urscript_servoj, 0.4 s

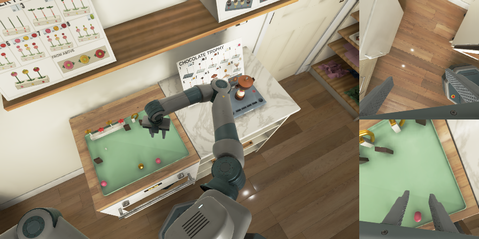R joints 65 62 -60 129 -95 100 -51, 471 -315 979, 2 4 -100, -91 -41 -3, 48. L joints 100 -7 90 92 80 91 95, 560 554 1071, 0 0 -100, 0 -100 0, 128. Torso joints 734. Base. Camera 119 8 2063, 25 -38 -89, -85 -52 -2
servoj([1.1358, 1.0769, -1.0540, 2.2445, -1.6561, 1.7505, -0.8925]) # right
rq_move(158) # right
servoj([1.7428, -0.1165, 1.5741, 1.5977, 1.4017, 1.5814, 1.6590]) # left
rq_move(0) # left
set_torso([0.734])
set_base([0.000, 0.000, 0.0000])

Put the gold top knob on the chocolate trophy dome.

servoj([1.2170, 0.7947, -1.2303, 2.2237, -1.7197, 1.7769, -0.8165]) # right
servoj([1.7435, -0.1160, 1.5740, 1.5981, 1.4010, 1.5823, 1.6582]) # left
set_base([0.000, 0.000, 0.0001])
